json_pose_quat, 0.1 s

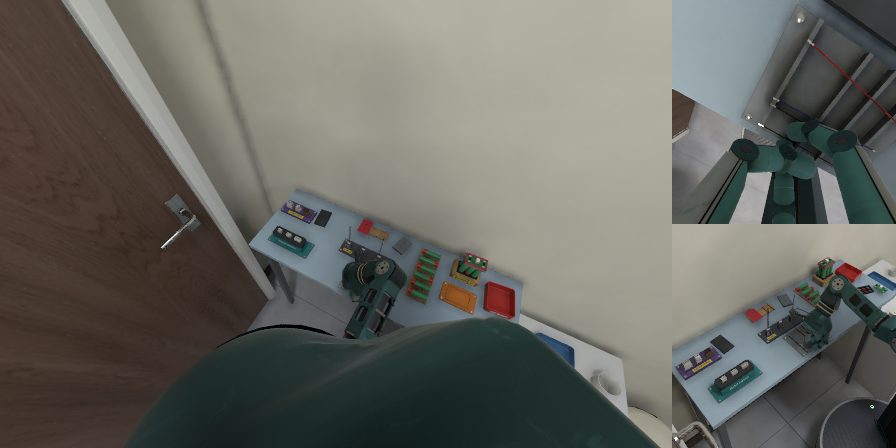R 299 -254 20, 9 5 -99, -89 -45 -11, 14, tips 0 22 122, 11 6 152, -10 6 152. Base. Head -35 55. Camera 88 -41 824, 47 -33 -82, -57 -82 0
{"arm": {"position": [0.299, -0.254, 0.020], "rotation": [0.044, -0.850, 0.525, -0.028], "gripper": 0.014, "thumb": [0.000, 0.022, 0.122], "index": [0.011, 0.006, 0.152], "middle": [-0.010, 0.006, 0.152]}, "base": [0.000, 0.000, 0.000], "head": [-0.610, 0.960]}

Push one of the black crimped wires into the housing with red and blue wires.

{"arm": {"position": [0.299, -0.255, 0.018], "rotation": [0.045, -0.850, 0.525, -0.028], "gripper": 0.006, "index": [0.005, 0.003, 0.150], "middle": [-0.003, 0.002, 0.149]}}
